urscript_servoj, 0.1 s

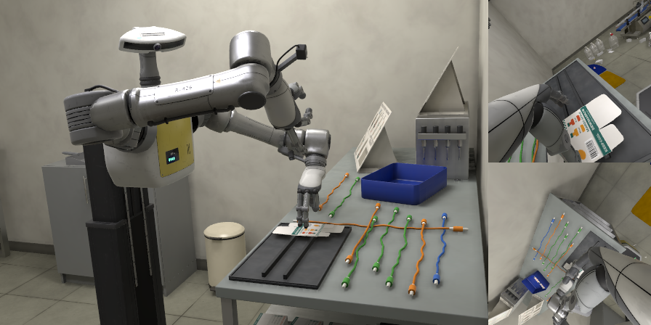R joints 76 83 -64 77 -34 80 -80, 626 -298 436, 6 100 -5, 11 -5 -99, 63, tips 15 28 134, 25 64 135, 5 150 123, -11 65 131. L joints 49 43 -51 121 75 -70 -12, 526 41 68, 0 2 -100, -4 100 2, 104, tips 8 15 131, 25 -114 134, 6 -120 134, -11 -44 71. Torso joints 732. Base. Camera 945 -1412 563, -38 90 -21, 92 37 -7
servoj([1.3232, 1.4573, -1.1226, 1.3382, -0.5915, 1.4003, -1.3915]) # right
rq_move(101) # right
set_thumb([0.015, 0.028, 0.134]) # right
set_index([0.025, 0.064, 0.135]) # right
set_middle([0.005, 0.150, 0.123]) # right
set_ring([-0.011, 0.065, 0.131]) # right
servoj([0.8501, 0.7492, -0.8843, 2.1112, 1.3116, -1.2158, -0.2023]) # left
rq_move(0) # left
set_thumb([0.008, 0.015, 0.131]) # left
set_index([0.025, -0.114, 0.134]) # left
set_middle([0.006, -0.120, 0.134]) # left
set_ring([-0.011, -0.044, 0.071]) # left
set_torso([0.732])
set_base([0.000, 0.000, 0.0000])

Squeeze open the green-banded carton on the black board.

rq_move(103) # right
set_index([0.026, 0.064, 0.136]) # right
servoj([0.8154, 0.7411, -0.9061, 2.0944, 1.2780, -1.1875, -0.2398]) # left
set_index([0.025, -0.115, 0.134]) # left
set_base([0.000, 0.000, -0.0003])
